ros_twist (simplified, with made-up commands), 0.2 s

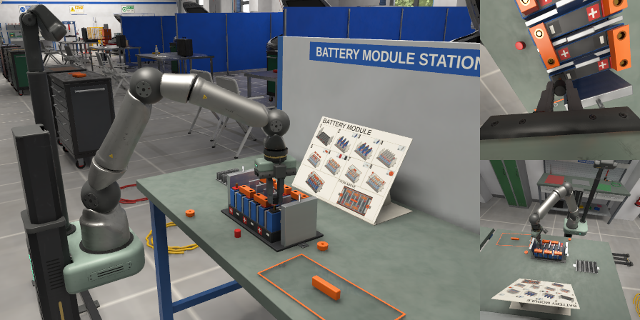R 454 -331 140, 0 0 -100, 96 -27 0, 19. Base. Camera -237 -1271 634, 50 81 -31, 85 -53 -2

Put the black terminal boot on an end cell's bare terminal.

twist: {linear: {x: 0.000, y: 0.000, z: -0.026}, angular: {x: 0.00, y: 0.00, z: 0.00}}
gripper: {position: 0.000}
cmd_vel: {linear: {x: 0.000, y: 0.000}, angular: {z: 0.00}}
